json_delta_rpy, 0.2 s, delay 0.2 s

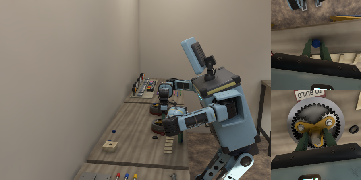R 372 -200 85, 0 0 -100, 8 100 0, 47. L 273 25 21, -1 0 -100, 45 89 -1, 25. Base. Camera 536 1719 831, 3 -97 -26, -100 -2 -1

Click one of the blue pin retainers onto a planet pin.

{"right": {"position": {"x": 0.7, "y": -3.1, "z": 24.1}, "rotation": {"roll": 0.0, "pitch": 0.0, "yaw": 4.5}}, "left": {"position": {"x": 16.8, "y": -15.5, "z": 35.0}, "rotation": {"roll": 0.0, "pitch": 0.0, "yaw": 3.9}, "grip": 0.00}}
